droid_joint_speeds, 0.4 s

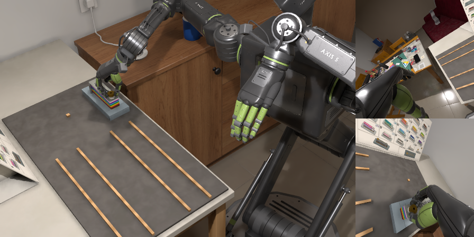R joints 77 111 -79 129 56 -78 80, 299 -530 928, 0 0 -100, 55 -84 0, 16, tips 15 32 124, 24 62 125, 6 63 125, -10 43 56, -22 42 51. L joints 131 35 -79 115 99 -101 80, 365 91 1190, 0 0 -100, -100 0 0, 96, tips 15 12 123, 21 -106 124, 4 -106 125, -13 -107 122, -28 -104 102. Torso joints 361. Base. Camera 1082 577 1945, -53 -54 -65, -67 74 -6

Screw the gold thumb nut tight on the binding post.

[-0.03, -0.24, 0.06, -0.05, -0.01, -0.53, 0.67, 0.99, 0.000, 0.000, 0.000, 0.000, 0.000, 0.000, 0.000, 0.000, 0.000, 0.000, 0.000, 0.000, 0.000, 0.000, 0.000, 0.00, 0.00, 0.00, 0.00, 0.00, 0.00, 0.00, 0.00, 0.000, 0.000, 0.000, 0.000, 0.000, 0.000, 0.000, 0.000, 0.000, 0.000, 0.000, 0.000, 0.000, 0.000, 0.000, 0.000, 0.000, 0.000, 0.000]
